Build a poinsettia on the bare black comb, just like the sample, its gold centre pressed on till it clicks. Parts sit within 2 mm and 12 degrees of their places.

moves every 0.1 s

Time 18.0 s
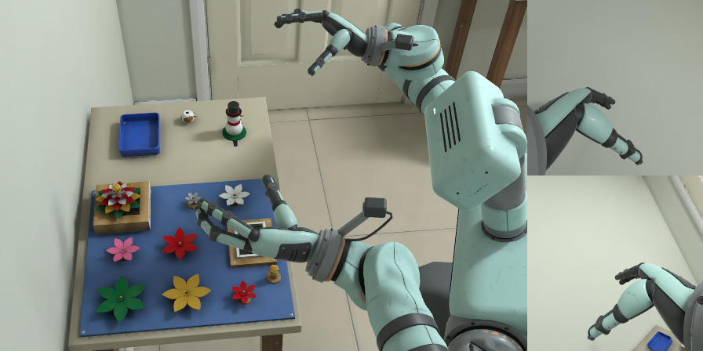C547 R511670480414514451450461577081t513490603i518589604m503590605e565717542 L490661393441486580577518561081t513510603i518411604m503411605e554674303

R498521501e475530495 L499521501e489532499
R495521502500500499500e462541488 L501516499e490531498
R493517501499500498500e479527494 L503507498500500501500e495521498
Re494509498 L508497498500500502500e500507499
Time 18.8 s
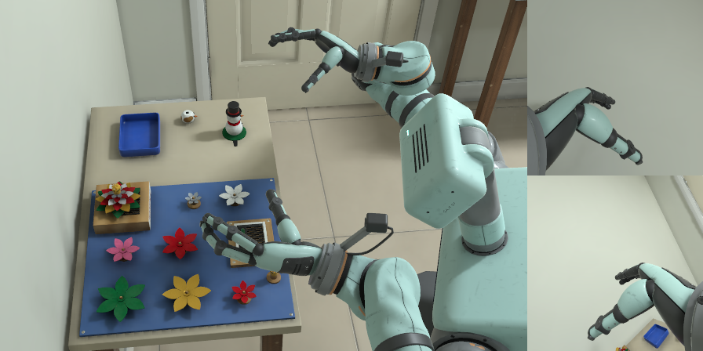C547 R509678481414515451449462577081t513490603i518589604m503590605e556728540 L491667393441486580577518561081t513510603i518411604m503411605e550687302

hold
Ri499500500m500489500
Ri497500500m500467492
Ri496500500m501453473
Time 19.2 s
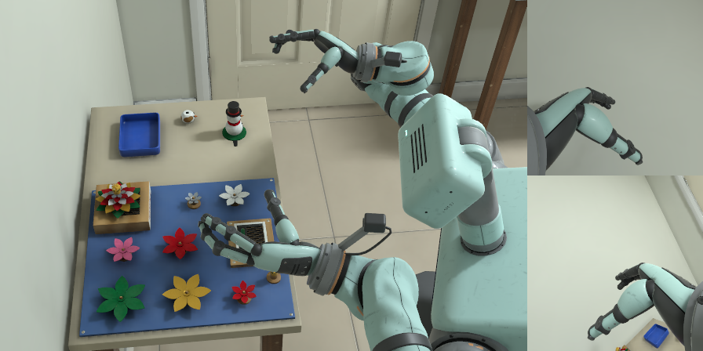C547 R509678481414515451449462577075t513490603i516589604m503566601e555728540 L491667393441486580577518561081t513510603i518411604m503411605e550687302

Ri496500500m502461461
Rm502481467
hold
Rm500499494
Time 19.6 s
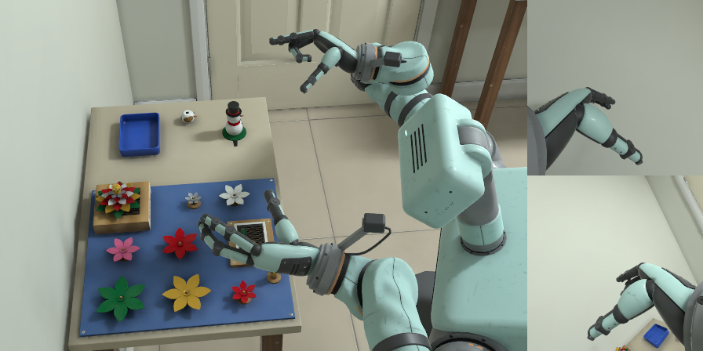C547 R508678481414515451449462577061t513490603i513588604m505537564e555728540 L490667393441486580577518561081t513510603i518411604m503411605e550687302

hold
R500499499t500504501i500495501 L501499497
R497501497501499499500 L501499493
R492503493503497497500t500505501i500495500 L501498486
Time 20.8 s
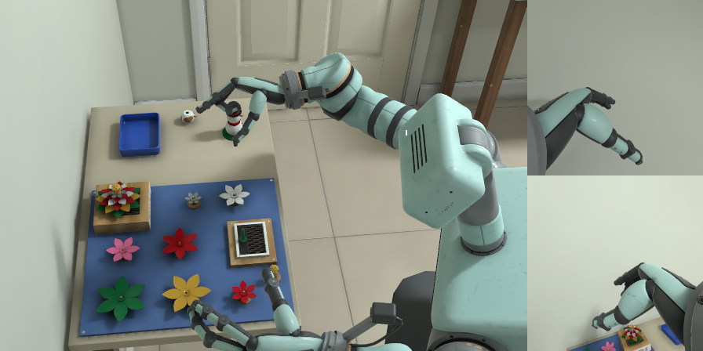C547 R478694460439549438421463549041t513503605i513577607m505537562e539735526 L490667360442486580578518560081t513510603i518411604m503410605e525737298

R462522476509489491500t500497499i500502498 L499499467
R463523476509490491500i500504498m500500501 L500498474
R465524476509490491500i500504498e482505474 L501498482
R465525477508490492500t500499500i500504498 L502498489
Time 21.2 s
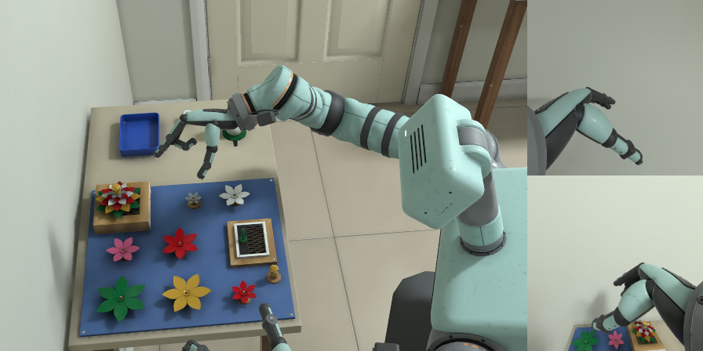C547 R462706449457565437410470531046t513499604i513577607m505536562e531737516 L489667349441486580578518560081t513510603i518411604m503410605e526745298

R465527478508490491500i500504498
R467528478509490491500t500507501i500502500
R469530479509490492500t500517501i500492501m500500498
R470532480509490492500t501526499i501480501m500500497
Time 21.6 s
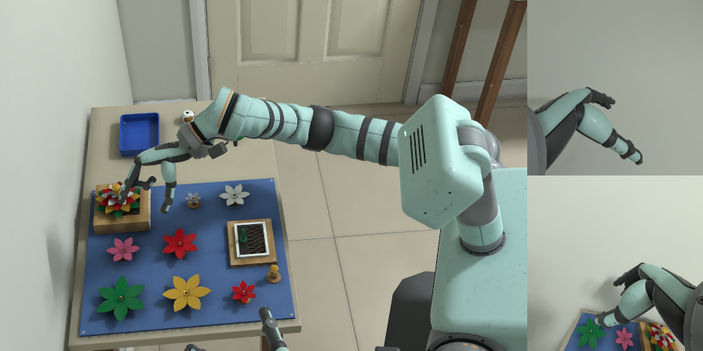C547 R447720439477578442403480512034t513509605i513573608m505537561e525736504 L489667349441486579577518561081t513510603i518411604m503410605e526745298

R471534481509490491500t500494499i500508498m500500501
R474537483509491491500i500511497m500500502
R477541485509491491500
R481542488508491492500
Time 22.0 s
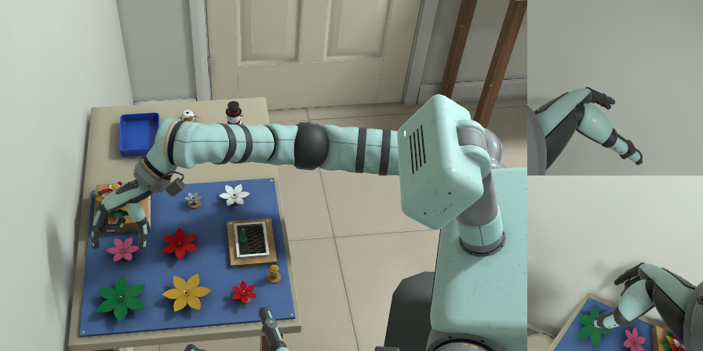C547 R436739431498587452400495495045t513501604i513579605m505536563e520733489 L489667349441486579577518561081t513510603i518411604m503410605e526745298

R487541491506493495500
R492537495504496497500
R497529498t500499500
R500519500
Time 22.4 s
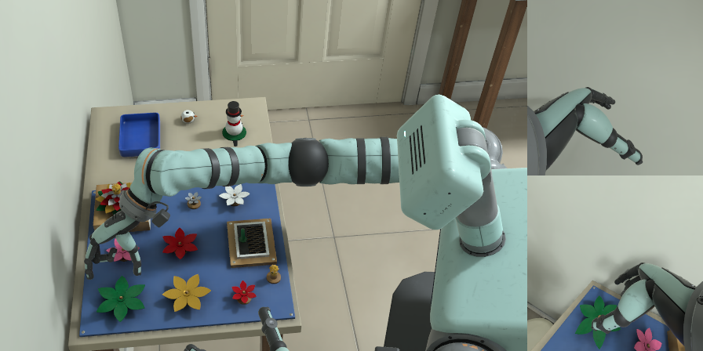C547 R433754429504590456401499489047t513499604i513580605m505537563e519735480 L489667349441486579577518561081t513510603i518411604m503410605e526745298

R502509501
R502502501
hold
hold
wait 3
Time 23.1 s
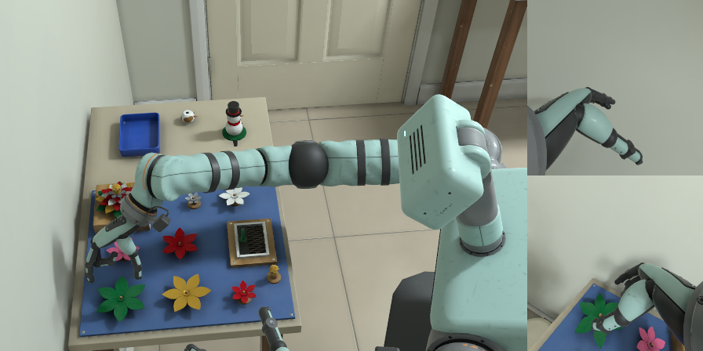C547 R432756429504590456401499489048t513498604i513580605m505537563e519737480 L489667349441486580577518561081t513510603i518411604m503410605e526745298

R503498501 L502497501
R504497501 L503496502
R504497502
hold
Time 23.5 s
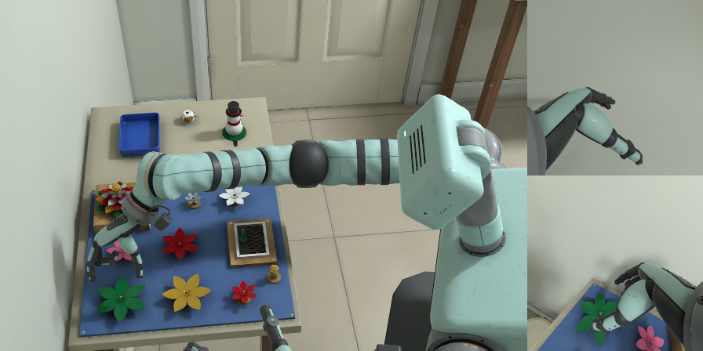C547 R433756429504590456401499489048t513498604i513580605m505537563e519737481 L489667349441486580577518561081t513510603i518411604m503410605e526744298

hold
R502500499
R502504499
R503511500
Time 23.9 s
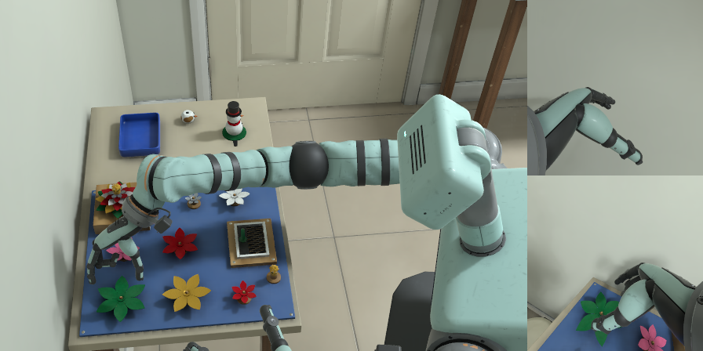C547 R433758429504590456401499489048t513498604i513580605m505537563e520738481 L489667349441486580577518561081t513510603i518411604m503410605e526744298

R503517500
R502523501
R502527501
R502523500
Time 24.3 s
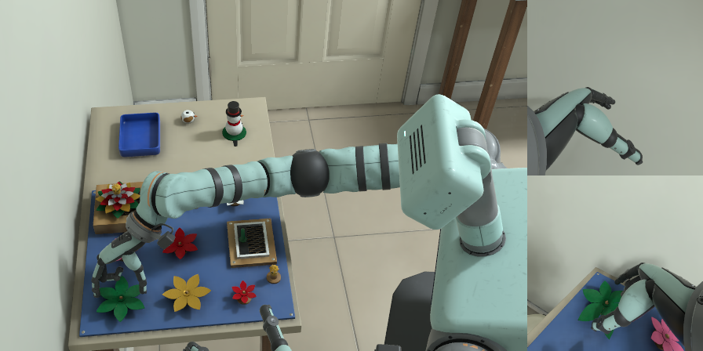C547 R433769429504590456401499489048t513498604i513580605m505537563e521744482 L489667349441486580577518561081t513510603i518411604m503410605e526744298

R502516500
R502509501
R502502501
R502499501
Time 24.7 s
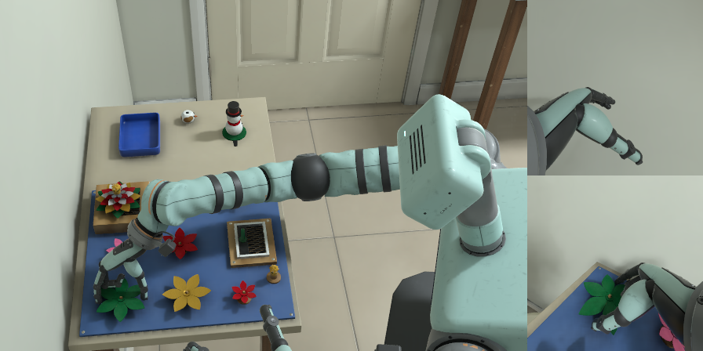C547 R433773429504590456401499489048t513498604i513580605m505537563e521747481 L490667349441486580577518561081t513510603i518411604m503410605e526744298

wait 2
Rt500506500i500494500
R502498500
Rt500506500i500494500
Rt500505500i500495500
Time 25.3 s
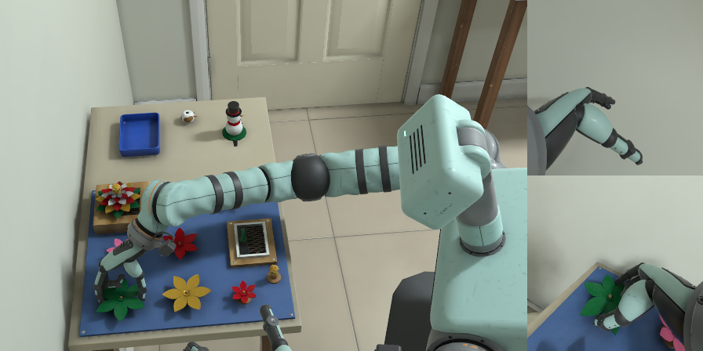C547 R433773428504590456401499489040t513504604i513574605m505537563e521747481 L489667349441486580577518561081t513510603i518411604m503410605e526744298

Rt500502500i500499500
Rt500503500i500496500m500500499
Rm500500498
Rt500504500i500495500m500500497
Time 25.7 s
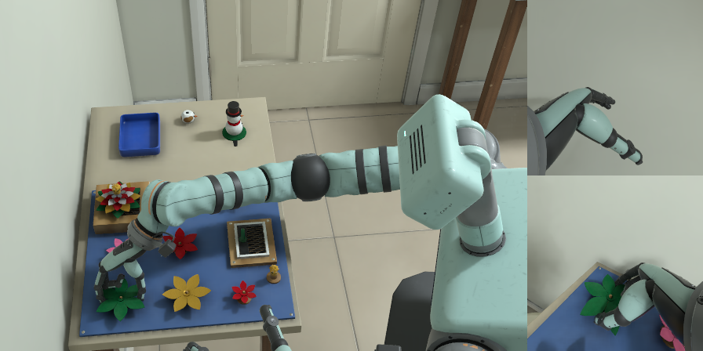C547 R433773428504590456401499489037t513505604i513572605m505537562e521747481 L489667349441486580577518561081t513510603i518411604m503410605e526744298

R502496501
R502493501m500500498
R504486502
R507477504501500500500
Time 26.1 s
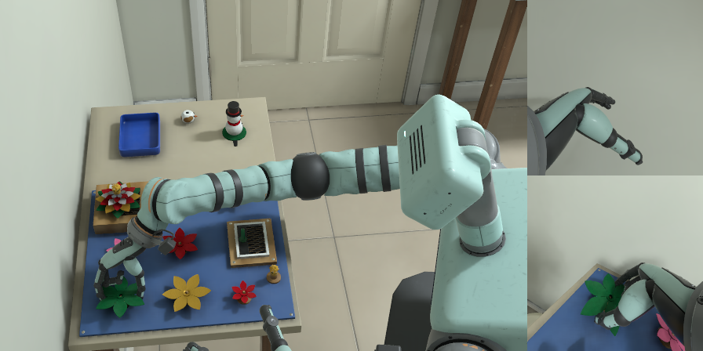C547 R433770429504590456401499489036t513506604i513572605m505537559e521746482 L489667349441486580577518561081t513510603i518411604m503410605e526744298

R516473509
R529476517502500500500
R540485524503500500500
R545493528502500500500e517514545
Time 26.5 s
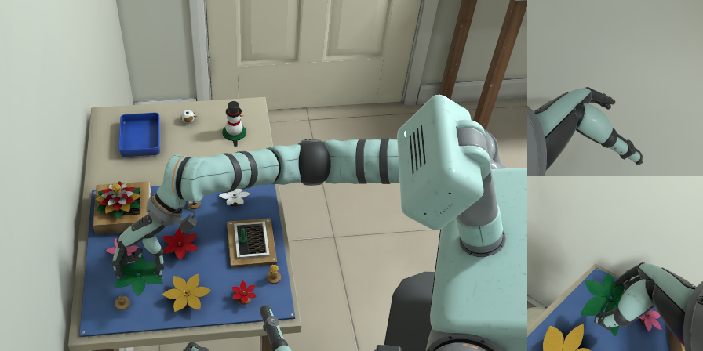C547 R445761435503591459401498490036t513506604i513571605m505537559e524749495 L489667349441486580577518561081t513510603i518411604m503410605e526744298

R547497529502499499500
R547499528503499499500
R547499528503499499500
R547499528502499499500
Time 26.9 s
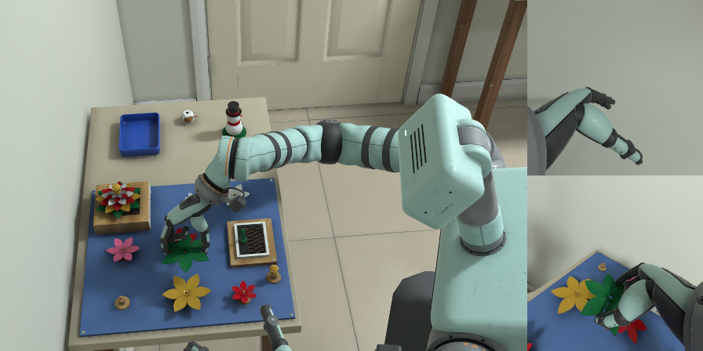C547 R465761448502593463401498490036t513506604i513571605m505537559e534753515 L490667349441486580577518561081t513510603i518411604m503410605e526744298

R546499528502499498500
R544499527503499498500
R538499523
R530500518502500499500
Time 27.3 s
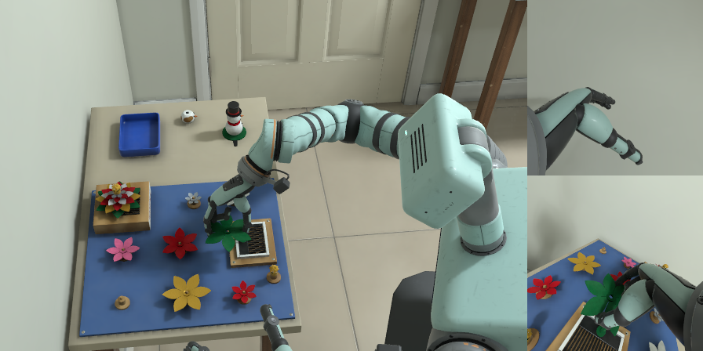C547 R483761459502594466401498490036t513506604i513571605m505537559e547753529 L490667349441486580577518561081t513510603i518411604m503410605e526744298

R521500513
R512500507e507502505
R505500503
hold
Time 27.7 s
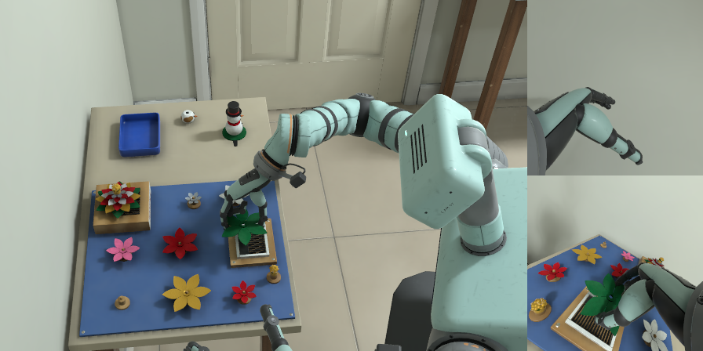C547 R489761463502594467401499490036t513506604i513571605m505537559e551753533 L489667349441486580577518561081t513510603i518411604m503410605e526744298

hold
hold
hold
hold
R500499500
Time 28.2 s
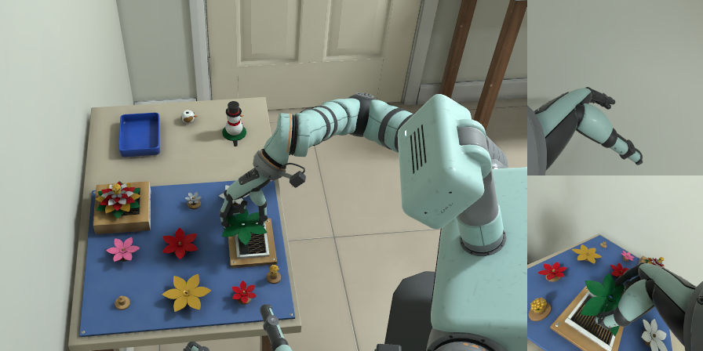C547 R489761463503594467401499490036t513506604i513571605m505537559e551753533 L490667349441486580577518561081t513510603i518411604m503410605e526744298

hold
hold
hold
R501502500
R501506500500501499500
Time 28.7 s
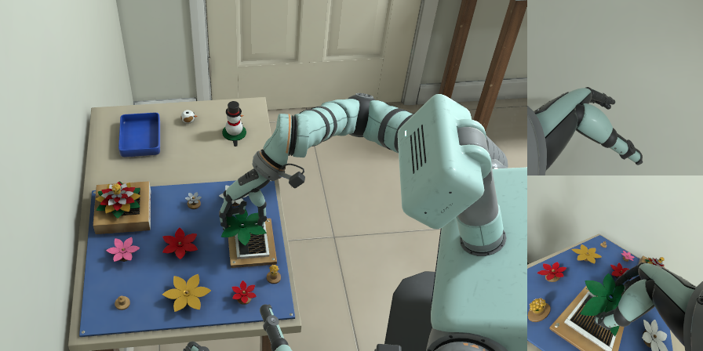C547 R488762463503594467401499490036t513506604i513571605m505537559e551753533 L490667349441486580577518561081t513510603i518411604m503410605e526744298

R501509500
R501511500
R501513500
R501512500
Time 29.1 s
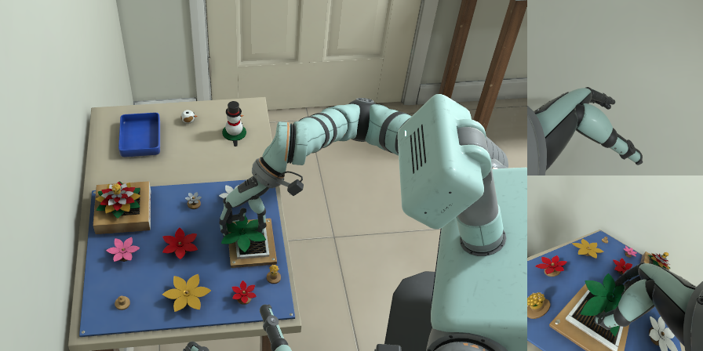C547 R488767463503594467400500490036t513506604i513571605m505537559e553757533 L489667349441486580577518561081t513510603i518411604m503410605e526744298

R501509500
R501504501
R501501501
hold
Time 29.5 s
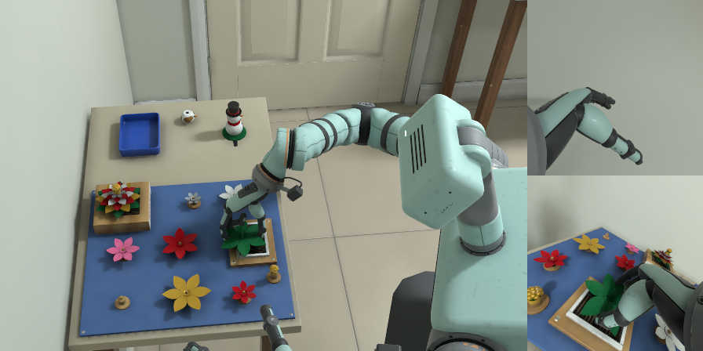C547 R488770463503594467400500490036t513506604i513571605m505537559e554759532 L490667349441486580577518561081t513510603i518411604m503410605e526744298

hold
Ri500497500
Rt500501500i500499500
Rt500499500i500501500
Rt500499500
Rt500498500i500502500
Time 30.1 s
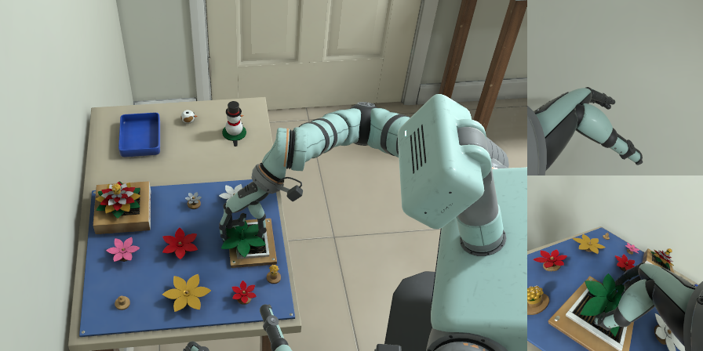C547 R488770463503594467400500490038t513505604i513573605m505537559e554759532 L489667349441486580577518561081t513510603i518411604m503410605e526744298

Rt500497500i500503500
Rt500495500i500506500m500500501
Rt500497500m500500502
Ri500502500m500500503
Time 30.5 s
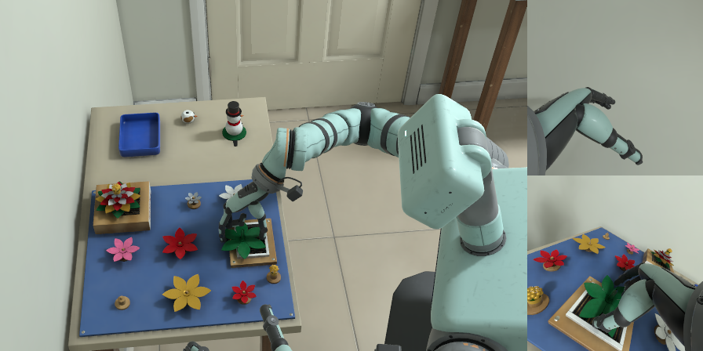C547 R488770463503594467400500490044t513501604i513578605m505537560e554759532 L489667349441486580577518561081t513510603i518411604m503410605e526744298

hold
hold
Rm500500501
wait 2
R502494500t500501500
R501489500
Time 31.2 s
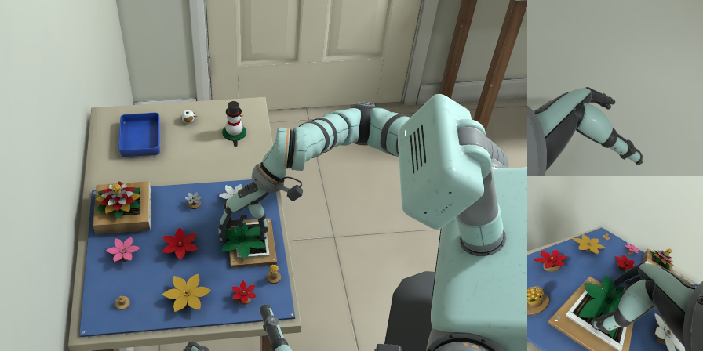C547 R488770463503594467400500491045t513500604i513578605m505536562e554758533 L489667349441486580577518561081t513510603i518411604m503410605e526744298

R500481498499503500500
R497475495498507501500
R487478483498510501500e477489485
R478484470497513501500e466493472
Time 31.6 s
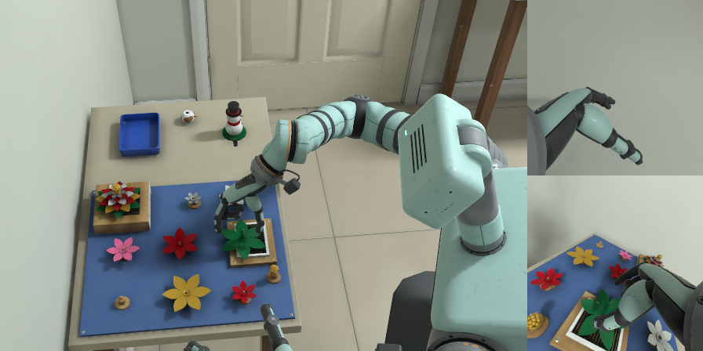C547 R485761459500594465400500500044t513501604i513578605m505536562e547753530 L490666349441486579577518561081t513510603i518411604m503410605e526744298

R473491463497514501500e465495465
R471496462497515501500e467497461
R471499462497515502500
R473503463497514502500
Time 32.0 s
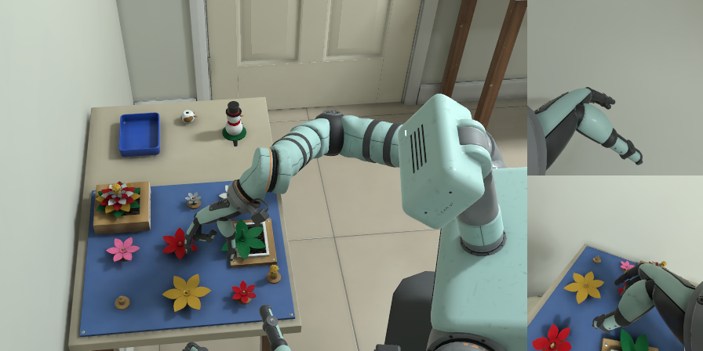C547 R472759442491592462402500522044t513501604i513578605m505536562e533750514 L489667349441486579577518561081t513510603i518411604m503410605e526744298

R477513469497514502500
R483523476497513502500
R492525487498509501500
R499522496499505501500
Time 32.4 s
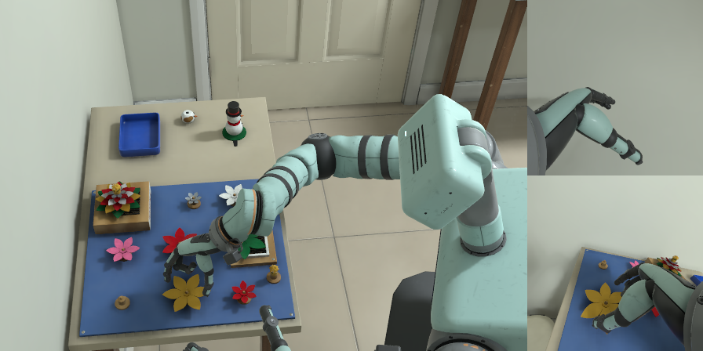C547 R463768432483591461408500539044t513501604i513578605m505536562e528754501 L489667349441486579577518561081t513510603i518411604m503410605e526744298

R501514500
R501506501
hold
hold
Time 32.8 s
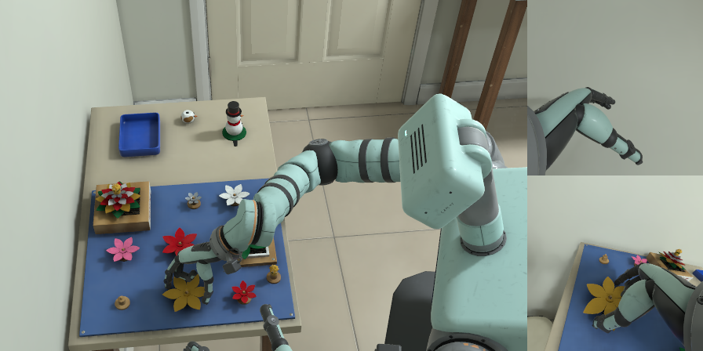C547 R463772431482590461409499540044t513501604i513578605m505536562e529756501 L490667349441486580577518561081t513510603i518411604m503410605e526744298

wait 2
R502499501t500506500i500494500
hold
Rt500506500i500494500
Rt500505500i500495500
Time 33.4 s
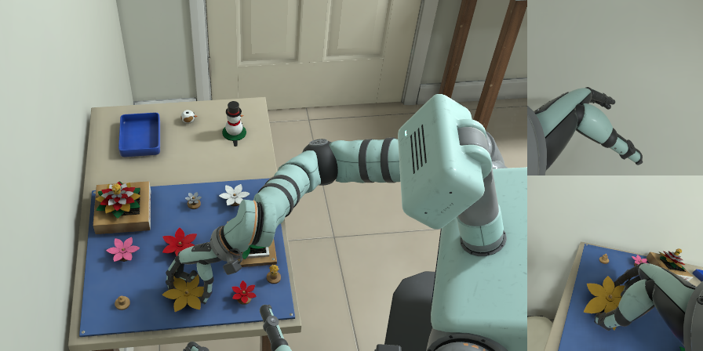C547 R463772431482590461409499540036t513506604i513572605m505536562e529757501 L489667349441486580577518561081t513510603i518411604m503410605e526744298

Rt500503500
Ri500497500m500500498
Rt500503500i500496500m500500497
Rt500504500i500495500
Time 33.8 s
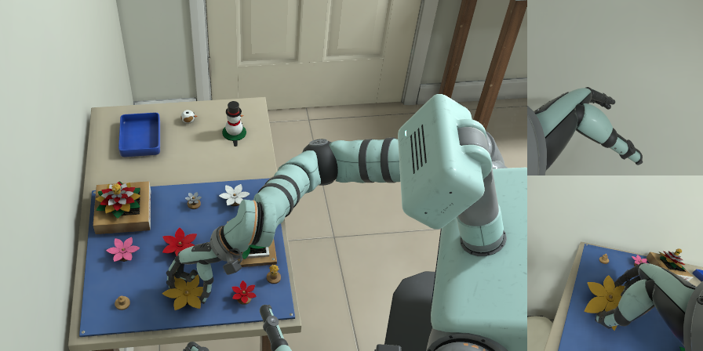C547 R463772432482590461409499540033t513508604i513570605m505537561e529757501 L489667349441486580577518561081t513510603i518411604m503410605e526744298

R501496500m500500498
R501493500
R503486502
R505478504501500500500
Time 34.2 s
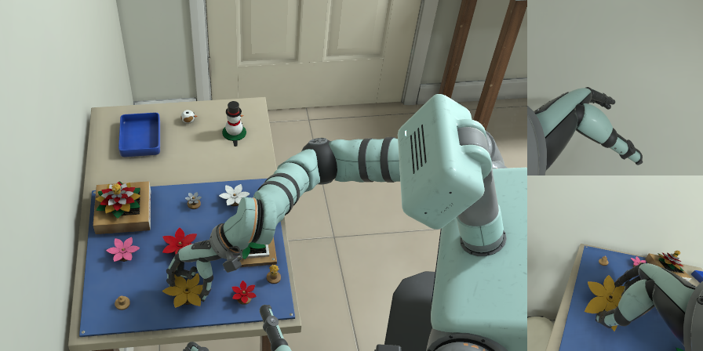C547 R464769432482590461409499541033t513508604i513569605m505537559e528755501 L489667349441486580577518561081t513510603i518411604m503410605e526744298

R511475513502500499500
R520477525503500498500
R528483534504500498500
R532492539504500498500
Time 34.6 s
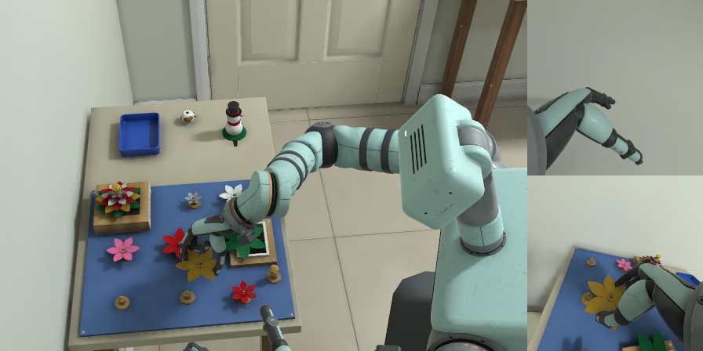C547 R471761441483592465409499541032t513508604i513569605m505537559e530750510 L489667349441486580577518561081t513510603i518411604m503410605e526744298

R533497539504500498500
R531499538504500498500
R527499533503500498500
R522500526502500498500
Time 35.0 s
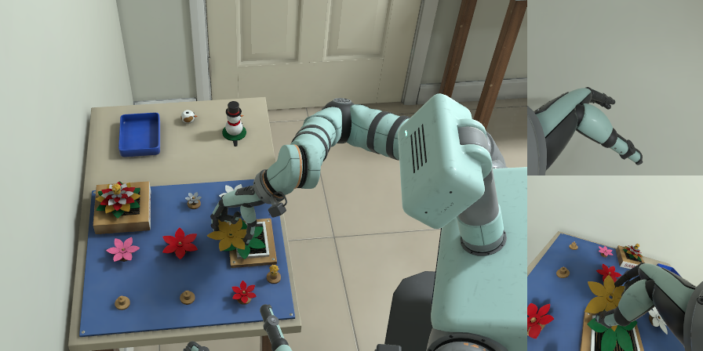C547 R484760458484594469409498541032t513508604i513569605m505537559e541748525 L490667349441486580577518561081t513510603i518411604m503410605e526744298

R515500518502500498500
R508500510
R504500504
hold
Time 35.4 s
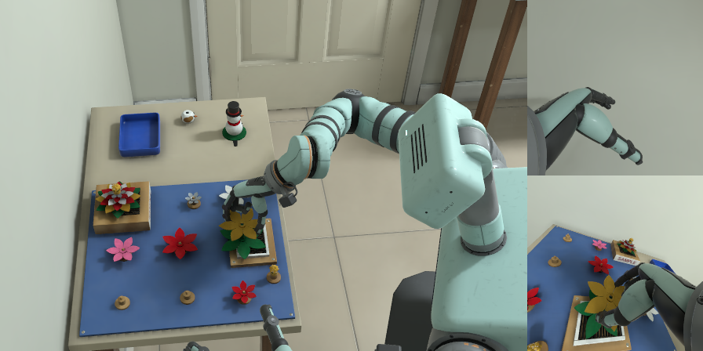C547 R488761463486595471409499541032t513508604i513569605m505537559e545747530 L489667349441486580577518561081t513510603i518411604m503410605e526744298

hold
R501501501501500499500
R501505501502501498500
R502508501502501498500
